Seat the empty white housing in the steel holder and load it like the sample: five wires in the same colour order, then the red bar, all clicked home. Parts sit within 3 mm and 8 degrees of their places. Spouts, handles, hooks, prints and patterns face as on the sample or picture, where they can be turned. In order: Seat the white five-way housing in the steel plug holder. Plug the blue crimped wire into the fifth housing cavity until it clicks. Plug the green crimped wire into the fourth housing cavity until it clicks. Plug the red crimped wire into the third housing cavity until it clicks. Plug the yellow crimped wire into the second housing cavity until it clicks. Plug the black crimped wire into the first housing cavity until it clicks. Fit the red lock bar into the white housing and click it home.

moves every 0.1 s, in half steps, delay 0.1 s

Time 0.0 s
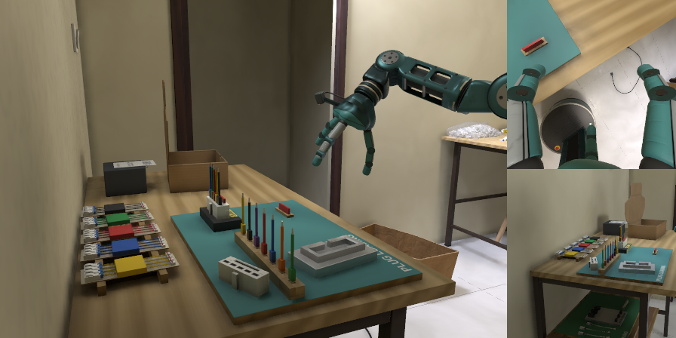C512 R550545487466591523563504577148t500416653i573542653m427542653e629507444

hold
B505500500
B518500500
B534500500
B545500500
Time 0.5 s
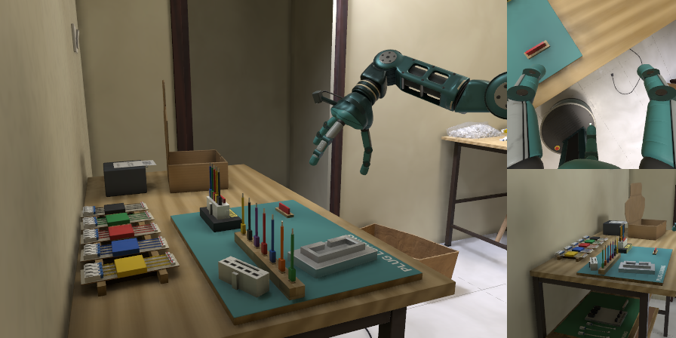C512 R545544485465591523563505577148t500416653i573542653m427542653e622507441

B548500501
B542500501
B529500500
hold
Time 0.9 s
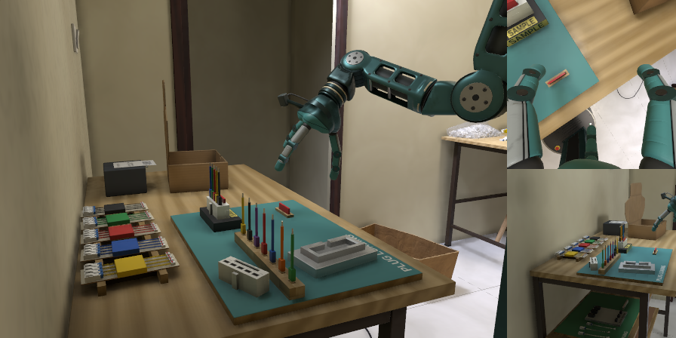C512 R526546477467591523563503577148t500416653i573542653m427542653e606507435

hold
hold
hold
hold
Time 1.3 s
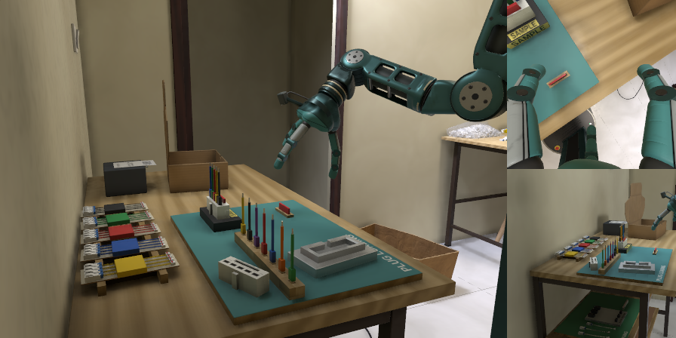C512 R528544478466591523563504577148t500416653i573542653m427542653e606507435

hold
hold
hold
R504498498
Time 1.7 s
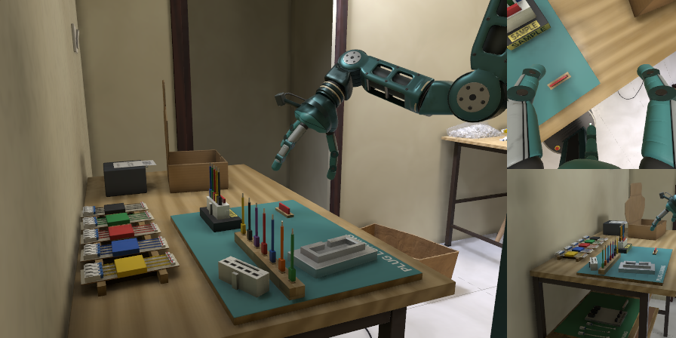C512 R527545478466591523563504577148t500416653i573542653m427542653e606507435

R494496482498500498500t500506500i495497500m505497500
R484496461498500496500t500512500i490494500m510494500
R474492438495502494500t500511500i490494500m510494500
R470490421495502492500t500509500i491495500m509495500
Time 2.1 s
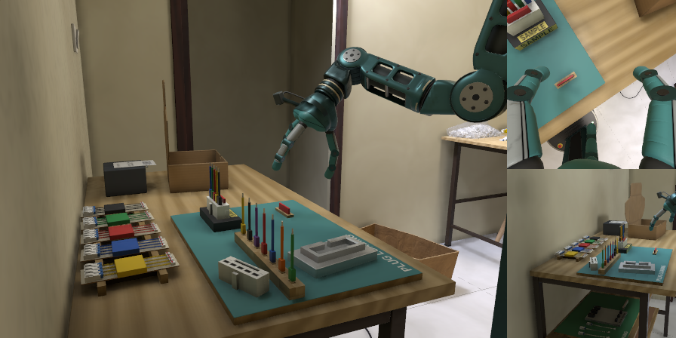C512 R525544470469593521564504577131t500426653i564537653m436537653e605508433

R469488409493502491500t500506500i497498500m503498500
R466488403491502491500t500505500i497498500m503498500
R462486401491502493500t500498501i494496501m506496501
R462486399493502491500t500513502i474485500m526485500
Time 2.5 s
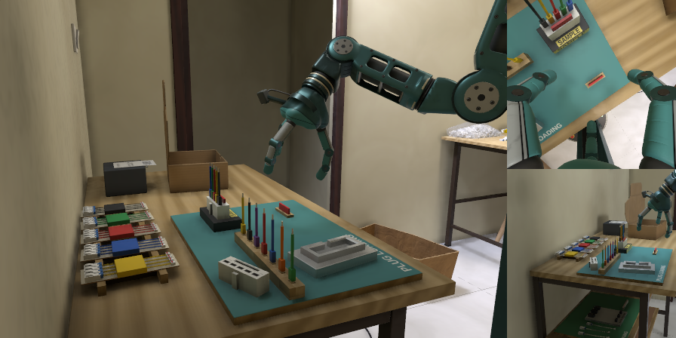C512 R519542452475595518565503576120t500433653i560534653m440534653e603507430

R462488401493502491500t500500499i499500499m501500499
R462488401491502491500t500511499i490494499m510494499
R464488401491502491500t500495498i513507499m487507499
R466486401491502491500
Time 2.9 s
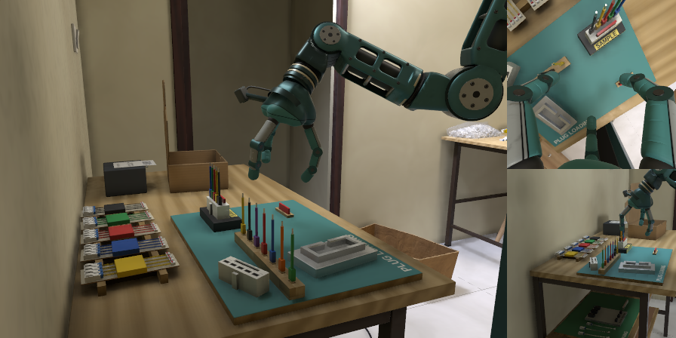C512 R510539428483598513567502574098t500439653i548528653m452528653e593505426

R464486399491502491500
R462488401491500491500
R462488401493500491500t500499500
R464488401493502491500
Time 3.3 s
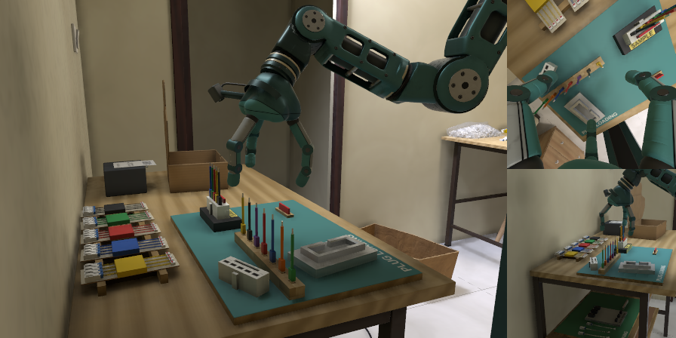C512 R502536407490599507568501573116t500434652i558533653m442533653e582501420

R464488401491502493500
R464494403491502493500
R465514409493502493500
R470536419493502493500
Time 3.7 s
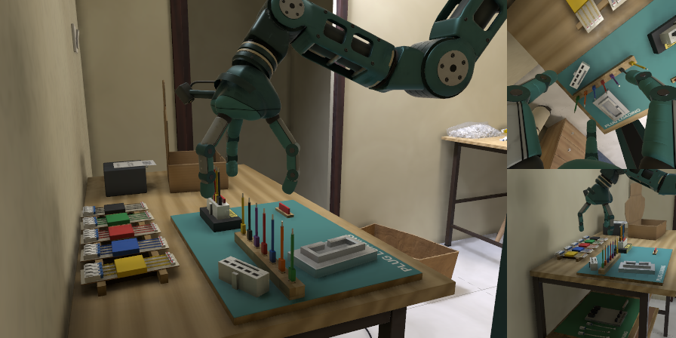C512 R495536386497600503569500572117t500433652i558533653m442533653e571494411

R478560444495502494500
R487576467
R495576486498500500500
R500566498
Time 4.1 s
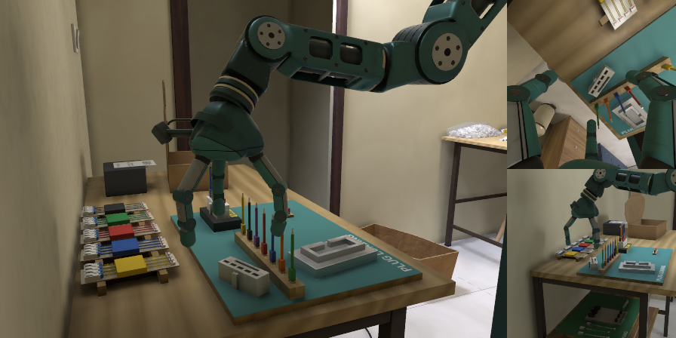C512 R491550377501600501570499571117t500433652i558533653m442533653e567490407

R500548504
R502530502
R500512500
hold
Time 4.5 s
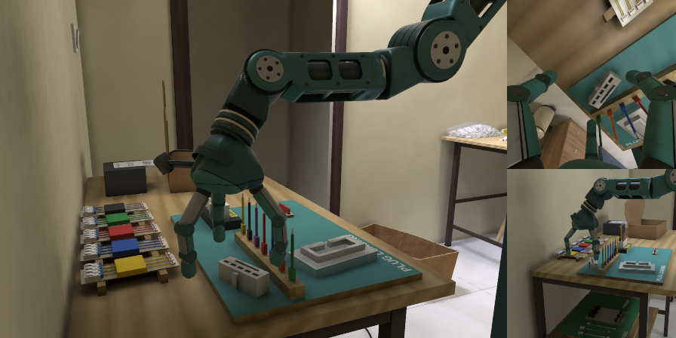C512 R492558377500600500570500571117t500433652i558533653m442533653e567490407

hold
R500500502
hold
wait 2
R500520500t500507500i496498500m504498500
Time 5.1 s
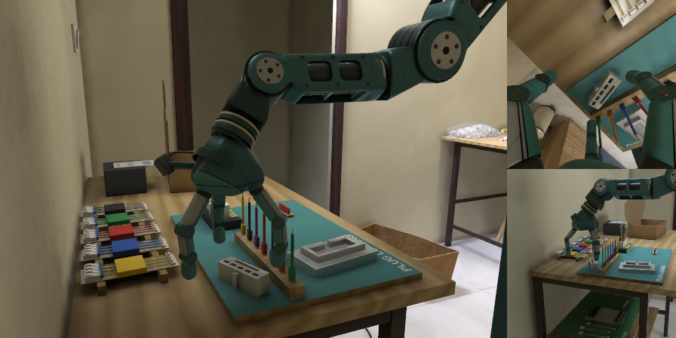C512 R492558377500600500570500571117t500433652i558533653m442533653e567490407

R500538502t500512500i491495500m509495500
R500540500t500512500i490494500m510494500
R498528500i490494500m510494500
R498516500t500504500i496498500m504498500
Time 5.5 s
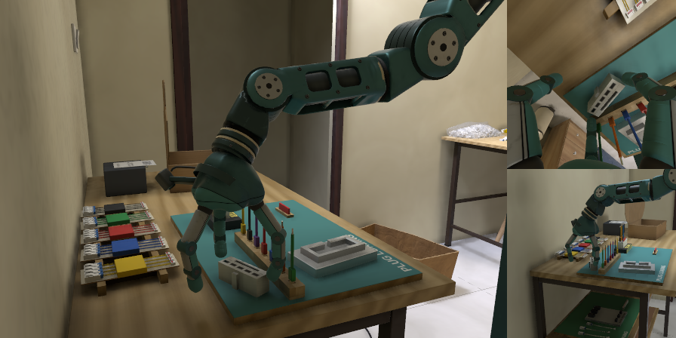C512 R492565377500600500570500571096t500445652i549529653m451529653e565488407

R500508500t500503500i496498500m504498500
Rt500499500i499500500m501500500
Rt500496500i495497499m505497499
Rt500498500i492495499m508496499
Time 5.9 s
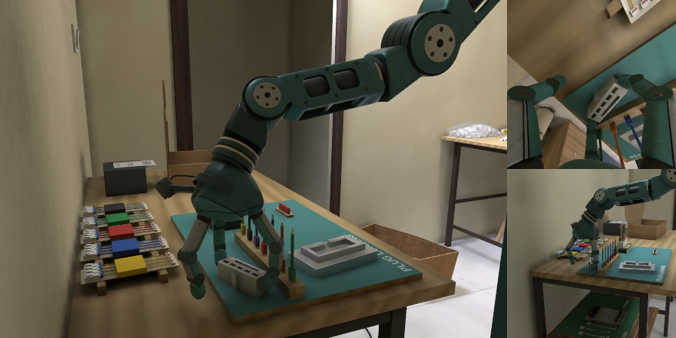C512 R491566377500600500570500571091t500447652i547527653m453527653e564487407

hold
hold
hold
Rm507496500
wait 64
R500482502
R500462500500498500500
R498446500502490504500
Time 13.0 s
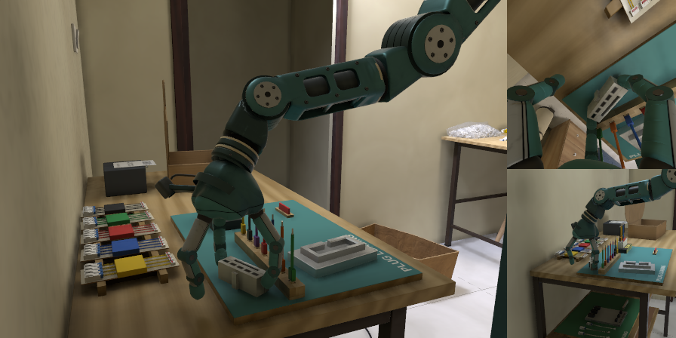C512 R491564377500600500570500572091t500445652i546527652m454527652e566489407

R496440500503480508500
R492450503505472510500
R490462503507468511500
R490470503509464511500
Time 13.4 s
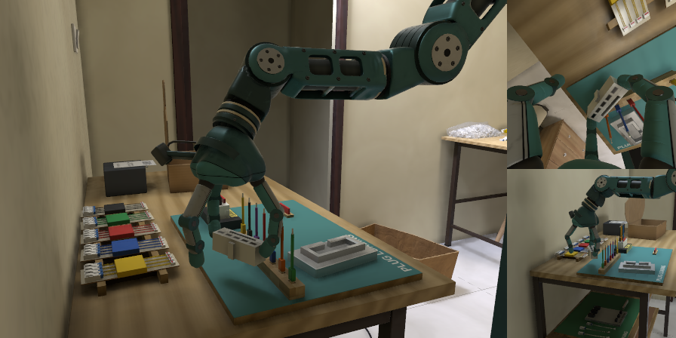C512 R490553378494600502557502582091t500445652i546527652m454527652e567490408

R494476505509464511500
R496478504509466513500
R500480504509466513500
R502480504509464511500
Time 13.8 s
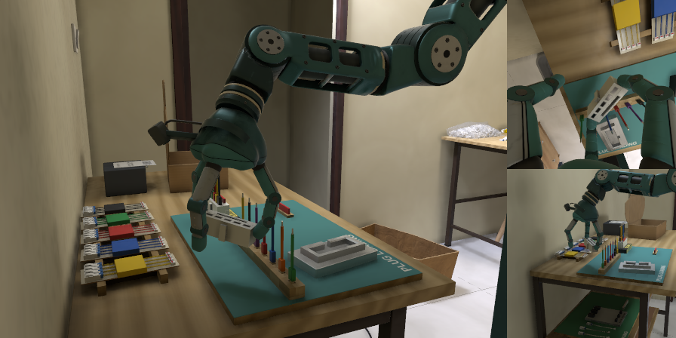C512 R489548379484599506537500593091t500445652i546527652m454527652e568491408

R505480506509464511500
R507482507509466513500
R509482507509466513500
R513484507509466511500
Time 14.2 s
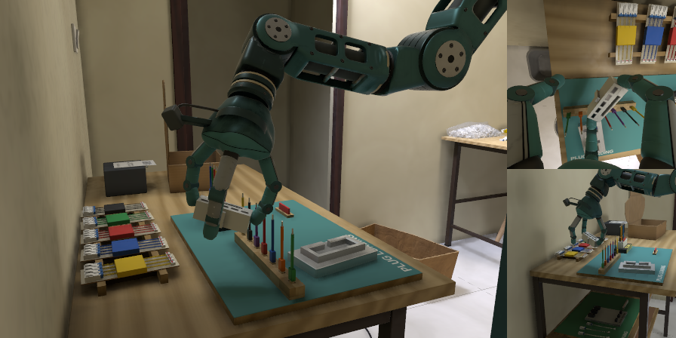C512 R489543380472596507509495600091t500445652i546527652m454527652e571494410

R513484509509466511500
R515486509509466511500
R515486509511468513500
R517488510511468513500
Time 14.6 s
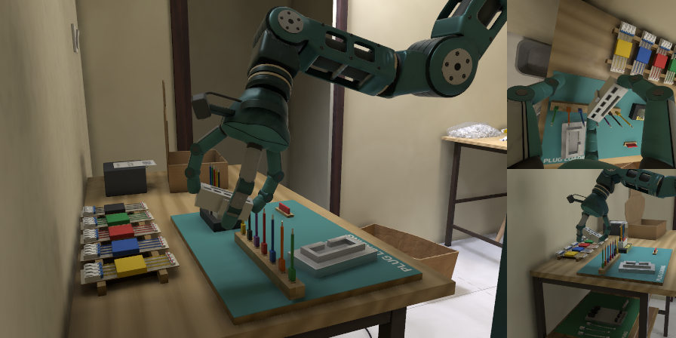C512 R492540382461592505484488598091t500445652i546527652m454527652e575496411

R519490510511466513500
R519490510509468513500
R519490510509468511500
R521492512511468511500
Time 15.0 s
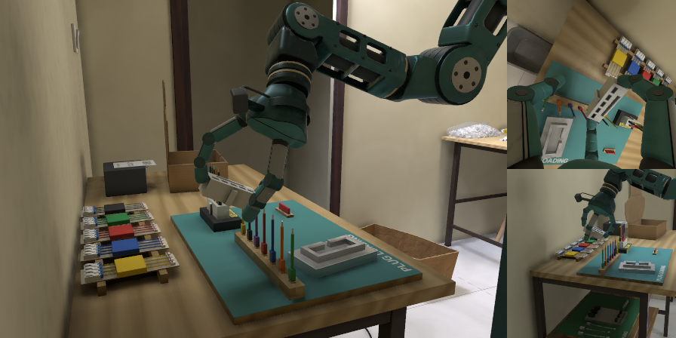C512 R496537384451587501462478590091t500445652i546527652m454527652e580499413

R521494512511468513500
R521496510511468513500
R521496510513468513500
R523498512513470513500
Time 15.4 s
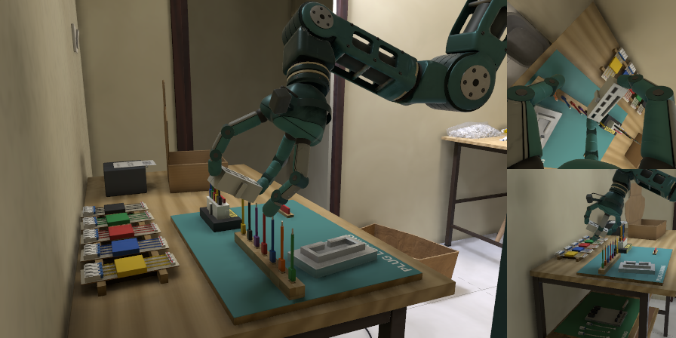C512 R500536386444582495445466576091t500445652i546527652m454527652e585502415

R523498512511470513500
R521500512511470511500
R521502512513470511500
R521504512513470513500
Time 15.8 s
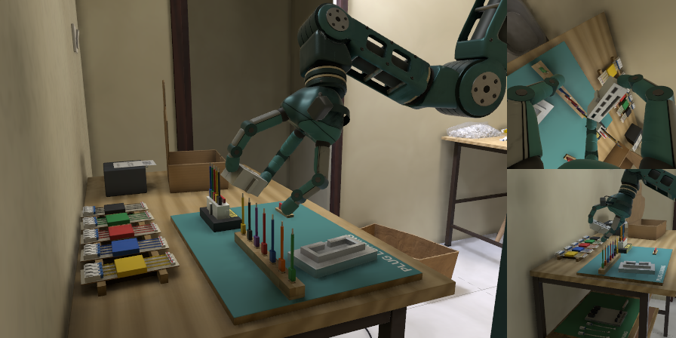C512 R505535388438578489433455559091t500445652i546527652m454527652e590504417

R521506512513470513500
R519508512513470513500
R519510510513470511500
R519510512513470511500
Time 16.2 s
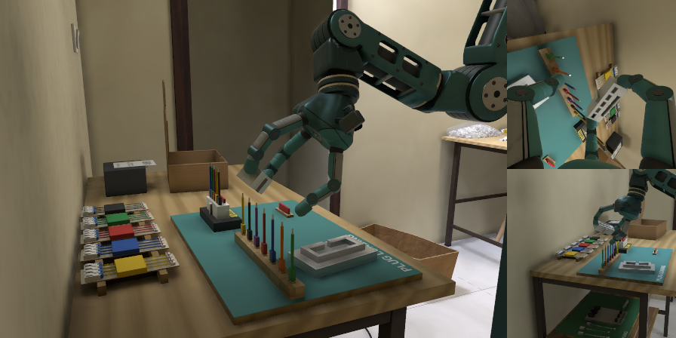C512 R509537391434573482427443537091t500445652i546527652m454527652e596506418

R517510512513470511500
R517510512515470511500
R517512510515470511500
R515510511515470511500
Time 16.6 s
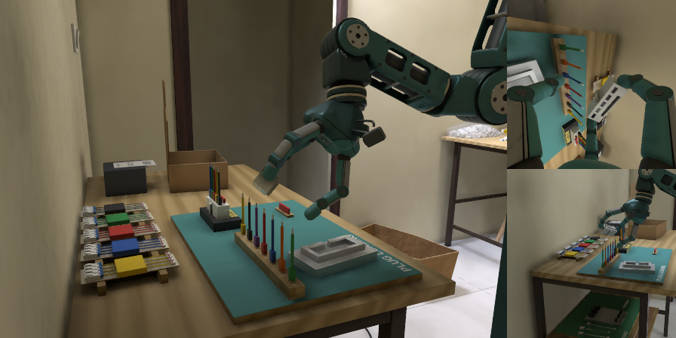C512 R513539393434570474426435514091t500445652i546527652m454527652e601507419

R515510513515472509500
R515510513515472507500
R515512511515470507500
R513512511515470507500
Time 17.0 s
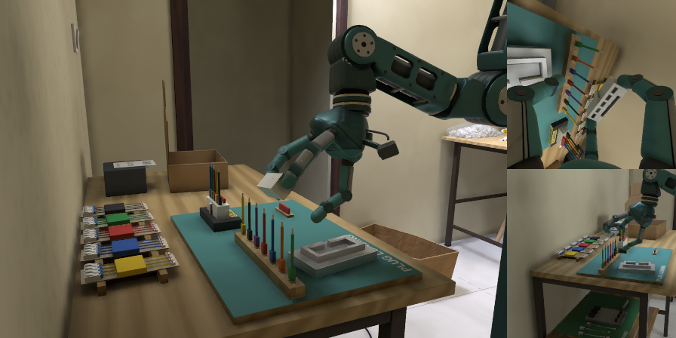C512 R516541395436569467429430491091t500445652i546527652m454527652e604508420

R513510511517470506500
R513508511517472504500
R511508511516472502500
R511508509516470502500
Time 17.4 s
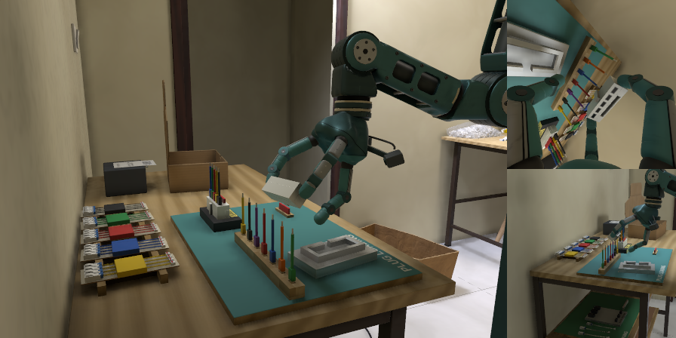C512 R519543397440571462436429470091t500445652i546527652m454527652e605508421

R511508509516470502500
R511508509516470502500
R509508509518470502500
R509508509518470500500
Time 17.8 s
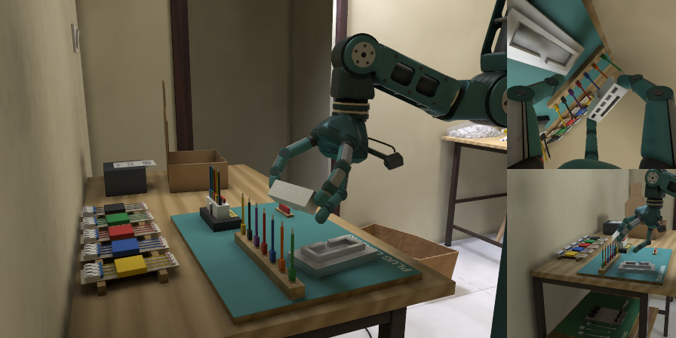C512 R522545399449575458448434446091t500445652i546527652m454527652e605508421

R507508507518470498500
R507508507518470498500
R507506507520470498500
R507506507520470498500
